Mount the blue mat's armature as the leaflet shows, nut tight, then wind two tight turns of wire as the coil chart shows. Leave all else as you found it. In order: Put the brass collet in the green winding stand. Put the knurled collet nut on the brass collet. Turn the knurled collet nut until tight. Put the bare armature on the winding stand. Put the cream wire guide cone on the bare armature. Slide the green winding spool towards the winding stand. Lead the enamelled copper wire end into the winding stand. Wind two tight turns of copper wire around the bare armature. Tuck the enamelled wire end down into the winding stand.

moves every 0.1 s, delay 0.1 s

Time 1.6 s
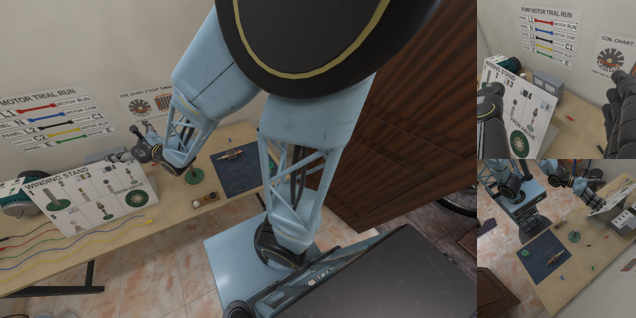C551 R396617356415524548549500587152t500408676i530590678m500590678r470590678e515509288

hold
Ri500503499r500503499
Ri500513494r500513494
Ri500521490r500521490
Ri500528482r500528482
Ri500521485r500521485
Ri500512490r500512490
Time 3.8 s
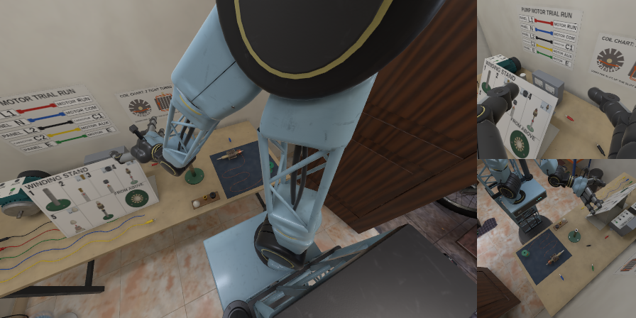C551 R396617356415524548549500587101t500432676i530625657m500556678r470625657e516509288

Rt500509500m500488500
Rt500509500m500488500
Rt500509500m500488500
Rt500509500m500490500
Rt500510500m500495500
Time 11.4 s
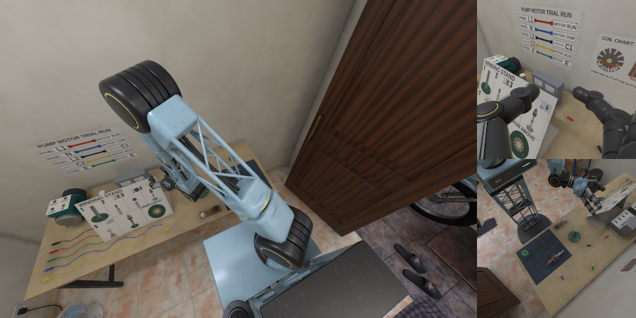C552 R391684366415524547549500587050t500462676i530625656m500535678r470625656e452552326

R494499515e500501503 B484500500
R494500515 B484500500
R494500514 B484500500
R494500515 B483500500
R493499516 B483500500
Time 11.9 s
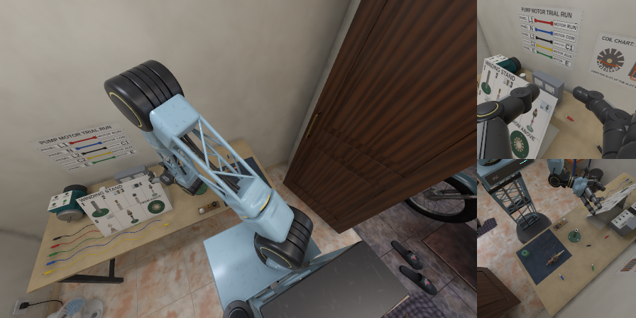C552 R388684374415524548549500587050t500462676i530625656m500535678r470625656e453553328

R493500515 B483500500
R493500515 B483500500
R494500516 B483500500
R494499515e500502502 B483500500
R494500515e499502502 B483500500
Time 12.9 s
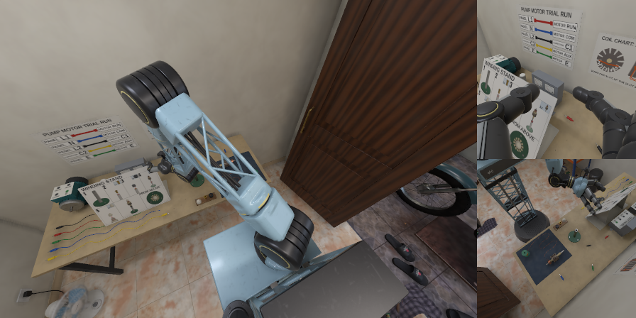C551 R380684390415524548549500587050t500462676i530625656m500535678r470625656e454555334

R495500512 B487500500
R495500511 B488500500
R495500510 B488500500
R496500509e498502501 B489500500
R497500508e498502500 B491500500
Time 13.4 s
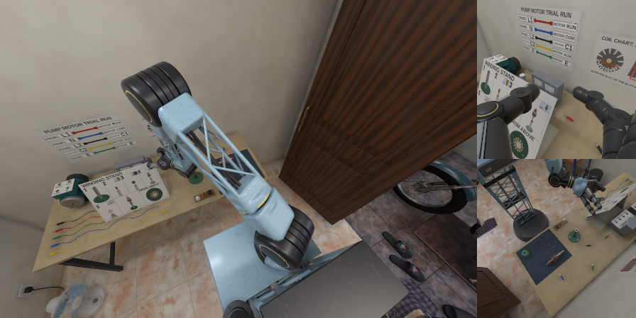C552 R377684396415524548549500587050t500462676i530625656m500535678r470625656e454557336

R497500507 B492500500
R498500507 B493500500
R499499505 B494500500
R499499504 B496500500
R499500504 B497500500
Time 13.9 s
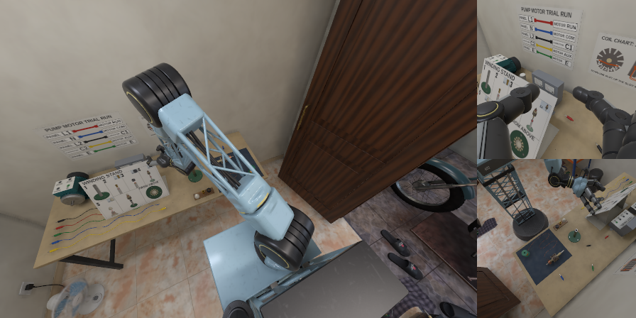C551 R376684399415524547549500587050t500462676i530625656m500535678r470625656e453557337

R499500503
hold
hold
R522515496499497496500
R544530491498493493500
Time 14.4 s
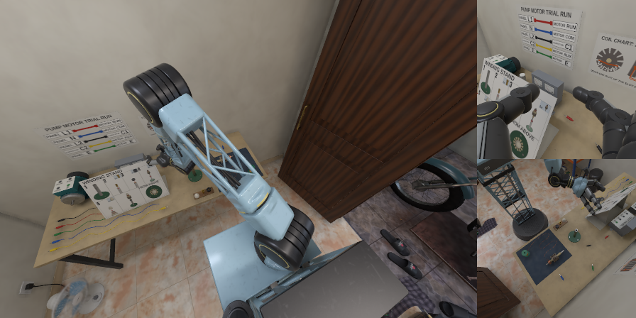C552 R376685400415525547548500587050t500462676i530625657m500535678r470625657e454558339

R555537490497491492500e509510522
R554537490497491491500e508512522
R553538488497491491500e507513523
R553537489497491491500e507516524
R554538490497491491500e508518524
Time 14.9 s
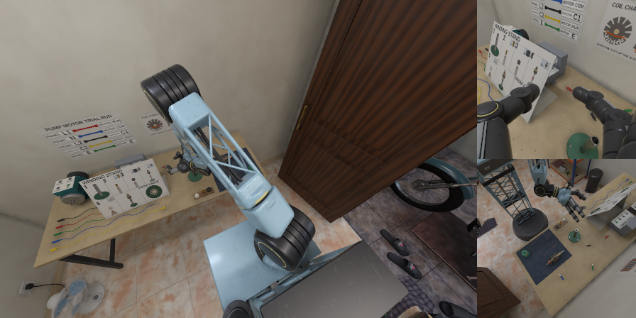C551 R404704394415540533535497594050t500462676i530625657m500535678r470625657e458564351

R553538489496491491500e508520524
R553538488496491491500e507522524
R554537490497491491500e507523525
R554537489497491490500e508525524
R552537489497491490500e506527522
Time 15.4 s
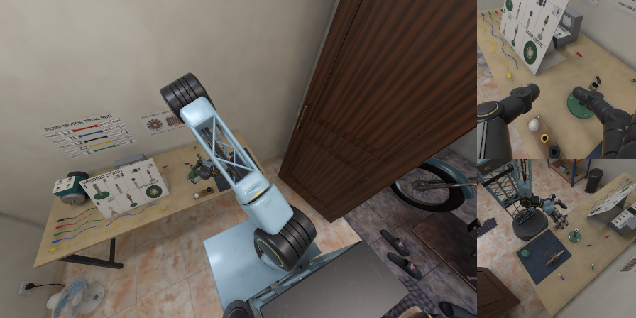C551 R433724389418555518519497598050t500462676i530625657m500535678r470625657e462576363

R547538490497492491500e503529520
R538538491497492491500e500530516
R522538494497494494500e497532513
R507538497e494534511
R492539499500499498500
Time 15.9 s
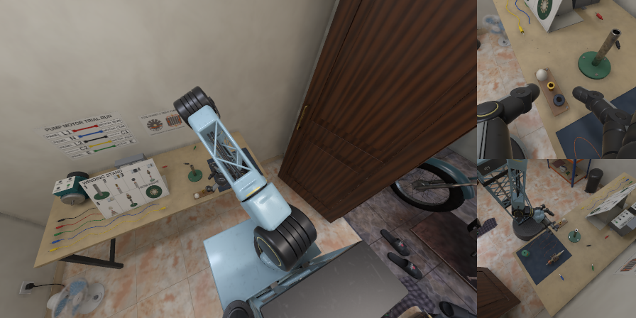C551 R451745384425566505506500600050t500462676i530625657m500535678r470625657e462594373

R483536500
R487522500
R496507500
R501499501500501500500
hold
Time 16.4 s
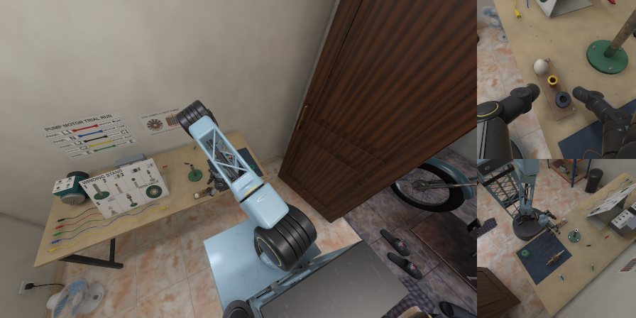C552 R447757384426567504506500600050t500462676i530625657m500535678r470625657e459603374

R499501500t500502500m500498500
R494507499t500505500m500495500
R489514498e491512497
R486517497t500505500m500495500e489515496
R486517497t500505500m500496500
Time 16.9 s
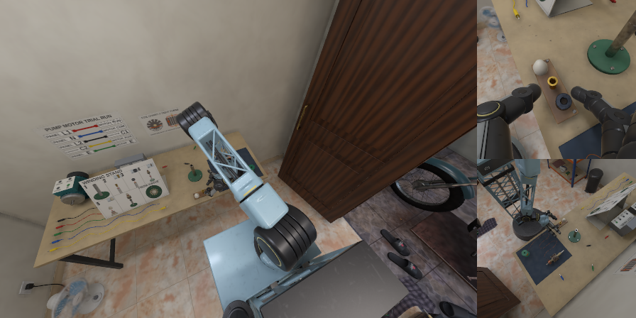C552 R443761384426567504506500600042t500466676i530625657m500531678r470625657e456607373

R488515498t500506498i500497502m500490497r500497502
R491513499t500501500i500499500m500499500r500499500
R491511500t500502499m500496499
R492509500t500508498i500496503m500489497r500496503
R496505500t500499500i500501499m500500501r500501499
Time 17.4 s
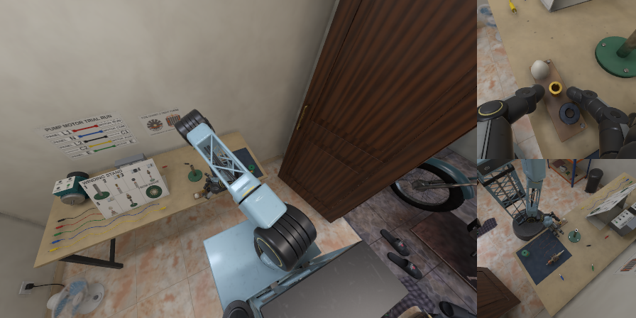C552 R437769383425567504506500600032t500470675i530623657m500525677r470623657e454613372

R499502500t500499501i500501500m500504501r500501500
hold
Ri500502499r500502499
Rt500500501m500499501
Rt500504500m500496500
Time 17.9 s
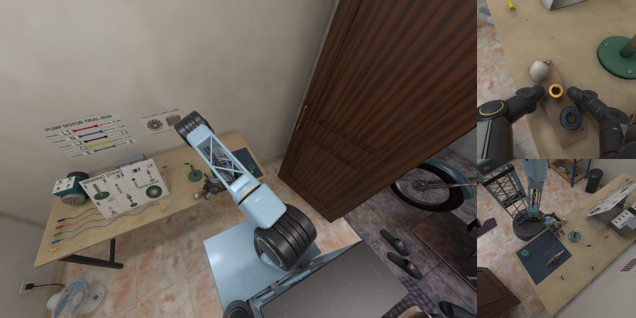C552 R437770383426567505506500600033t500470676i530625657m500527678r470625657e454613372

hold
Rt500505500m500495500
Rt500505500m500495500
hold
Rt500505500m500495500
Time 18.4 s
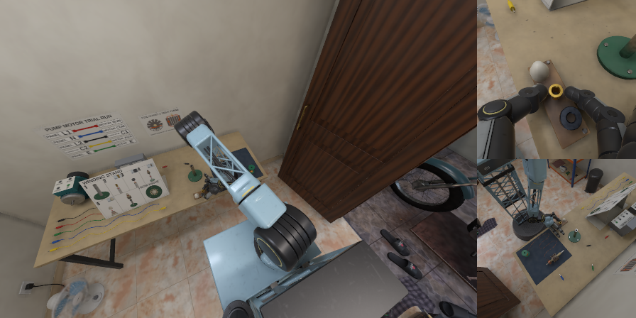C552 R437770383426567505506500600022t500476676i530625657m500521678r470625657e454613372

Rt500505500m500495500
Rm500495500
Rt500505500m500495500
Rt500502499i500499501m500496498r500499501
Rt500505498i500497503m500491496r500497503
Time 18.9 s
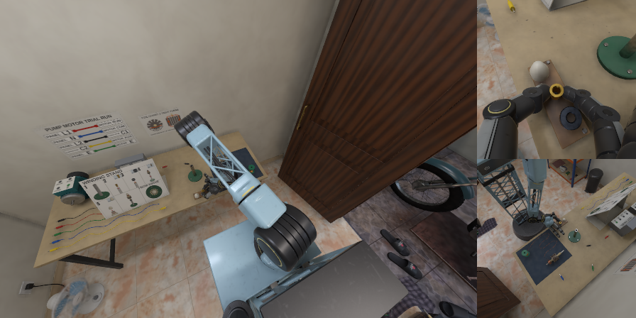C552 R437770383426567505506500600013t500480676i530625657m500516679r470625657e454613372

Rt500508496i500492507m500486493r500492506
Rt500509496i500491508r500491508
Ri500491507m500486495r500492506
Rt500509497i500491507m500487495r500492506
Ri500493505r500492506
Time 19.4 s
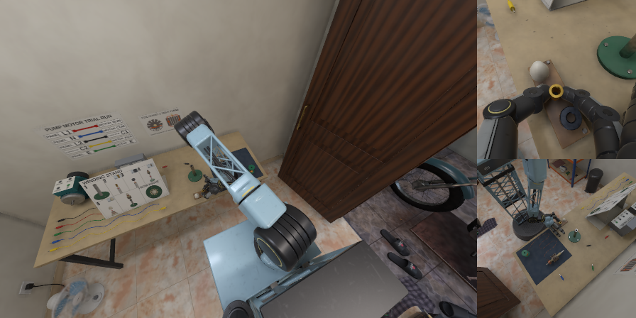C552 R437770383426567505506500600010t500481675i530614666m500515677r470615665e454613372

Rr500492505
Rr500492505
hold
Ri500498501r500493504
R500498500
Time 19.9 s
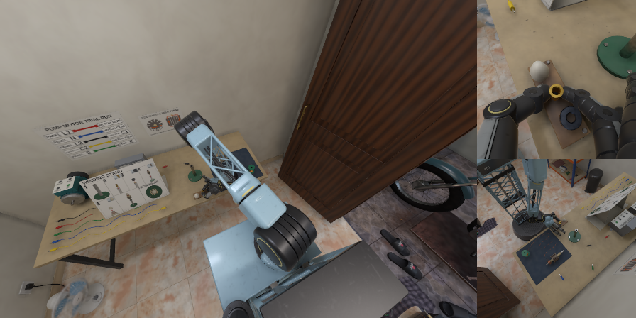C552 R437770383426567505506500600010t500481675i530608670m500515677r470605672e454613372

R500492500
R500485500i500497502r500497501e498486495
R501477500i500496502m500487495r500497501e498478493
R500470502
R497462508i500498501r500496501
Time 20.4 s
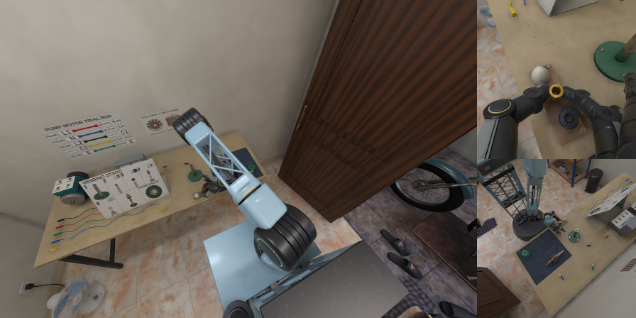C552 R437762383426567505507500600010t500481675i530603673m500515677r470598675e454604370

R495457515i500497501r500497501e507456490
R493457521e508456489
R492461526e508464490
R490470534i500496502
R488479539
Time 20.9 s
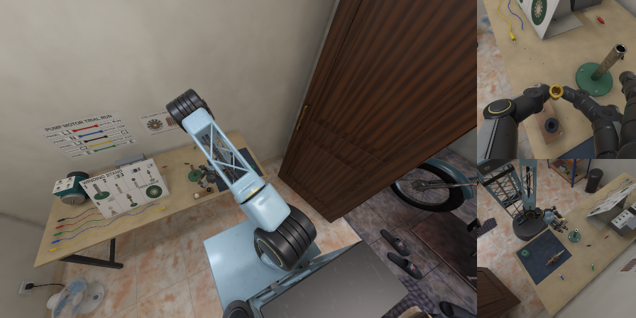C551 R434740394426567505507500600010t500481675i530599674m500515677r470595676e459584365

R486485543i500496502
R486488545e505498503
R487489545e504501504
R487490542e504501504
R493493527e503501503
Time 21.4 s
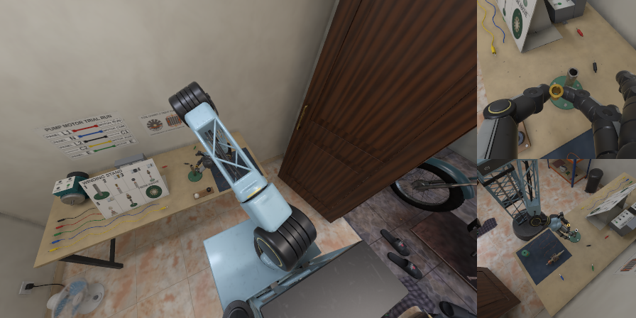C551 R426733417426567504506501600010t500481675i530596676m500515677r470595676e463583368

R498497509
hold
hold
R492502500501500500500
R483504500
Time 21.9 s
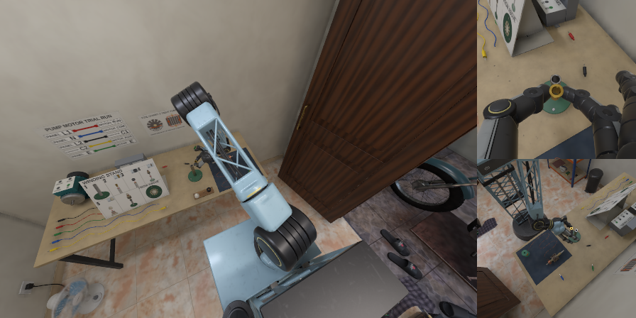C552 R424732422426567505506500600010t500481675i530596676m500515677r470595676e462583368

R479505500501500500500
R480504501502500500500
R484504501
R488505501
R493507501
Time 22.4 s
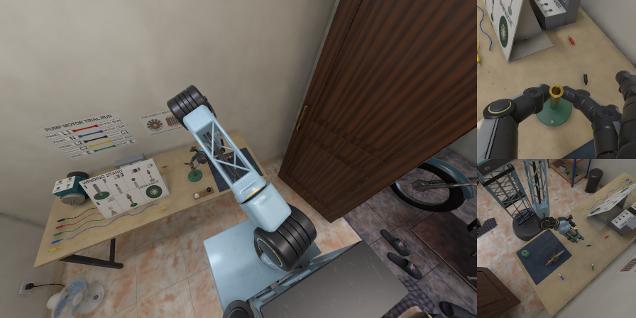C551 R414735422426567506506498600010t500481675i530596676m500515677r470595676e459586366

R498507500
R501505500
R501501500
hold
hold
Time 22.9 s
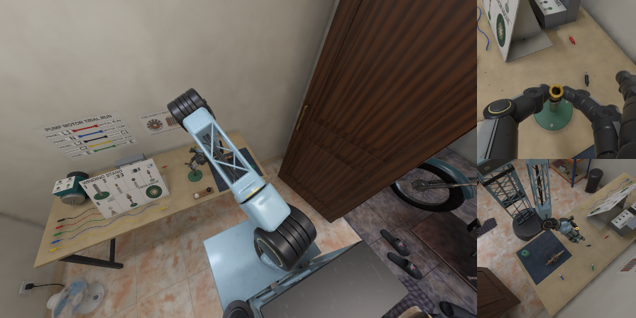C551 R413737422426567506506498600010t500481675i530596676m500515677r470595676e458588367

R500500500
R500502500
R500504500
R500505500e496506500
R500505500
R500506500
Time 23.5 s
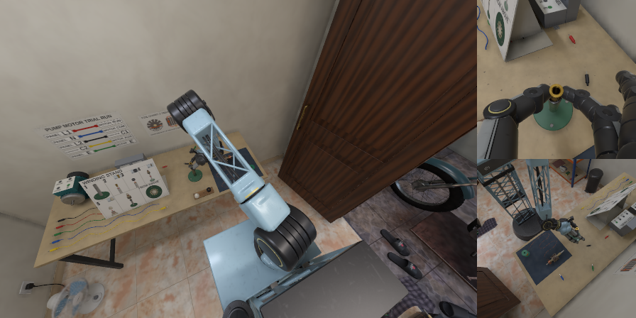C551 R413739422426567506506498600010t500481675i530596676m500515677r470595676e457590367

R500506500
R500506500
R500505499
R500500500
hold
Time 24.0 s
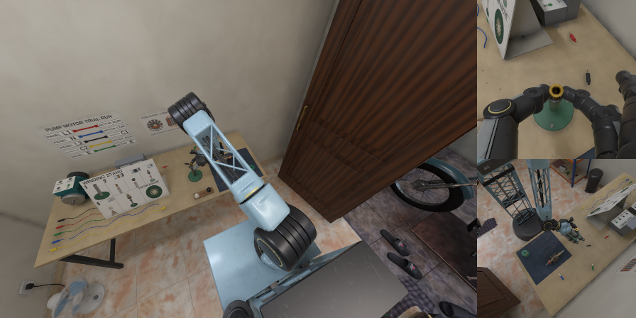C551 R413741422425566506506498600010t500481675i530596676m500515677r470595676e457592368

hold
hold
hold
hold
Ri500499500m500489496
Rt500504499m500495499
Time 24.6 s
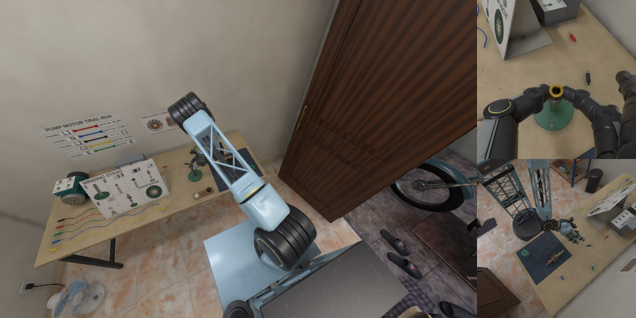C551 R413741422426567506506498600010t500481675i530596676m500515677r470595676e457591368

Rt500499500i500501500m500500501
Ri500501500m500501500
Rt500499500
Rt500499500m500501499
Rt500498500m500502499
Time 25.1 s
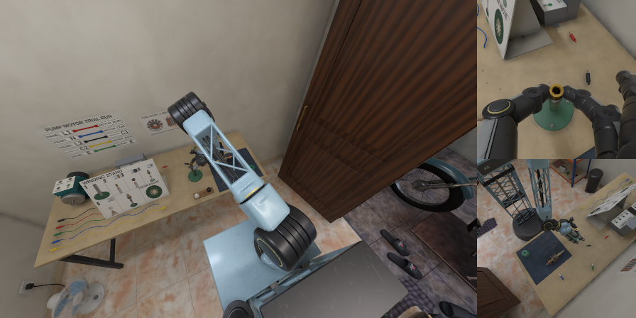C551 R413741422426567506506498600014t500480676i530596676m500517678r470595676e457591368

Rt500494500i500505497m500506500r500505497
Rt500491500i500516491m500509500r500517491
Rt500491500i500521487r500520489
Rt500496500i500521486m500504500r500517489
Rt500499500i500514489r500514490
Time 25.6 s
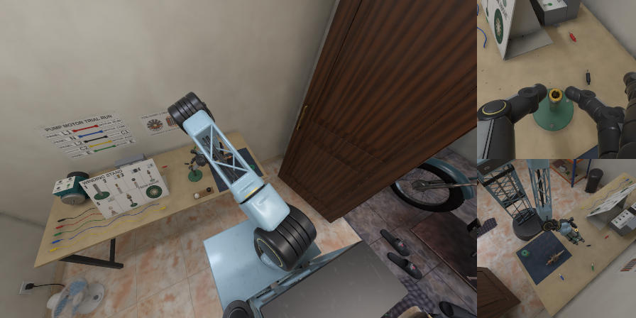C552 R413741422426567506506498600031t500471676i530612667m500525678r470611667e457592368

Rt500502500i500509493r500511492
Ri500505496
Rr500503497
Ri500501499r500501499
Rr500503497
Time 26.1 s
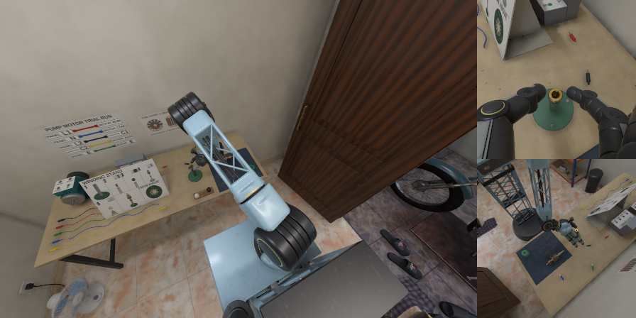C552 R413741422426567506506498600030t500472676i530624657m500526678r470622660e457592368

Rt500498500m500501500r500505496
R501491499t500495500m500505500
R502479498t500492500i500502498m500508500r500503497
R508479491499500494500t500492500m500508500r500500499
R517489480498500485500
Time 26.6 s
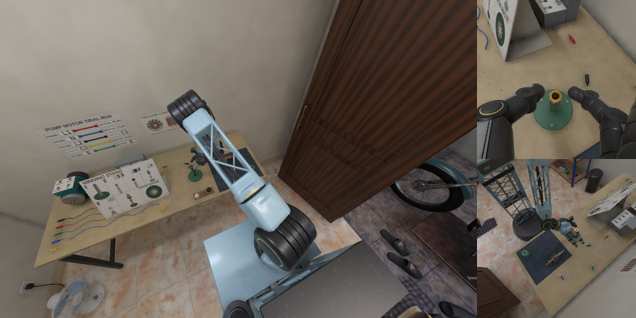C552 R414736421426567506506498600040t500468676i530623659m500531678r470625656e458585365

R524501469498500478500i500503497e480472464
R531509462497501473500r500501500e474478458
R534514458497501470500e471484455
R535515458497500469500e468491453
R531515462497500471500e464502453
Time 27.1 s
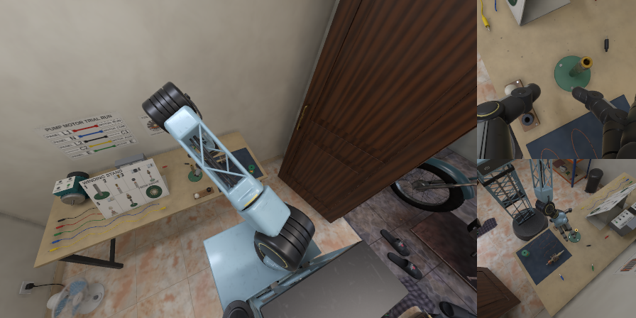C552 R430739403461592503507500600048t500463676i530623659m500534678r470626656e445574344

R525515469497501473500
R522517474498500476500
R517523481499500484500
R512529487500500492500
R507534494500500496500
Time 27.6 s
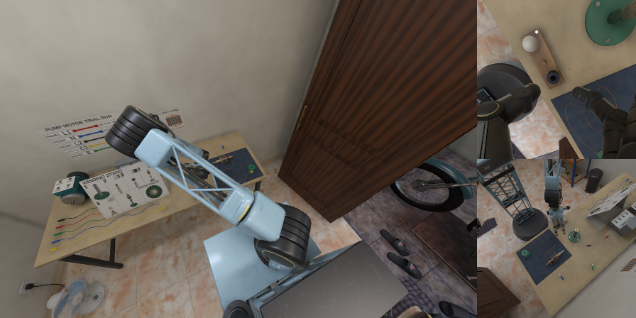C551 R443749389498600500508500600048t500463676i530622659m500534678r470625657e431584329

R503533498
R500520499
R500506500
hold
hold
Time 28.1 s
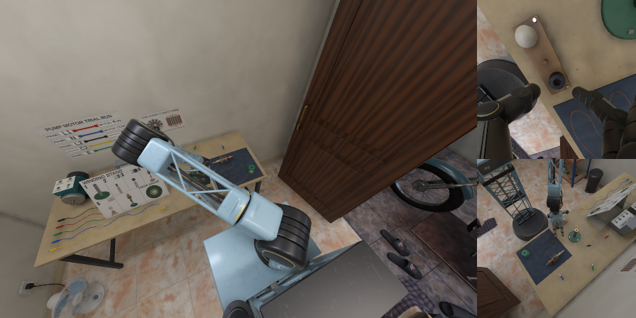C551 R444760388500600500508500600048t500463676i530622659m500534678r470625657e428592331

R500508500t500502500i500502498m500499500
R501516501m500498500
R502519501t500505499i500499500m500493499r500497502
R502516501t500501500i500503497m500499500r500500499e502511511
R501513500t500504499i500503497m500496499r500499500
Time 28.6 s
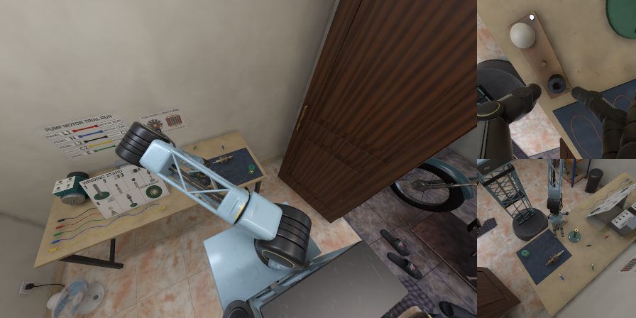C552 R445766388500600500508500600042t500466676i530620661m500531677r470622659e428597334

R500511500t500499501m500502501r500505496
R500507500i500505496r500505496
hold
Rt500499500r500504496
Ri500502498r500502498
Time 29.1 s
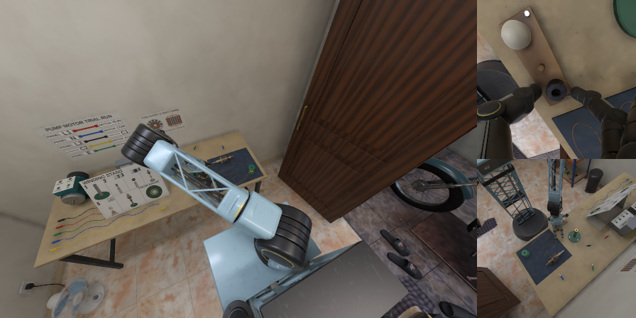C552 R445770388500600500508500600044t500465676i530623658m500532678r470624658e428600335

Rt500503500m500498500r500501499
Rt500506500m500495500
hold
Rt500506500m500495500
Rt500506500m500495500
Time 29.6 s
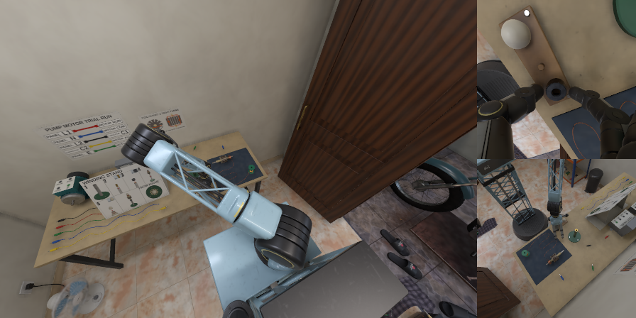C551 R445770388500600500508500600035t500470676i530624657m500528678r470625657e428600335

Rt500506500m500495500
Rt500506500m500495500
Rt500503499m500496499r500499501
Rt500506497i500495504m500489496r500495504
R500500500t500510495i500493506m500482493r500493506
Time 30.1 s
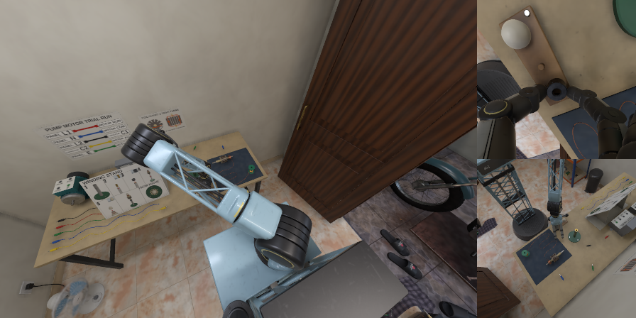C551 R445770388500600500508500600028t500474677i530624657m500525679r470625657e428600335

Rt500511496i500493506m500482493r500493506
Rt500512496i500492506m500482494r500492506
Ri500492506r500492506
Ri500492506r500492506
Ri500492505r500492505
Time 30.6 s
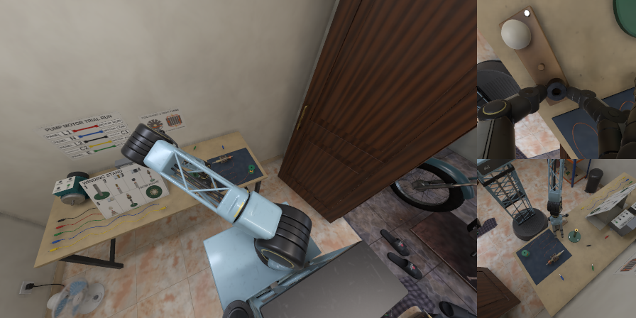C552 R445770388500600500508500600026t500475675i530613666m500524678r470613666e428600335

R500498500i500492505r500492505
R500490500i500492505r500492505
R500481500500497500500i500492504r500492505
R500476500500481500500
R500476499499463500500
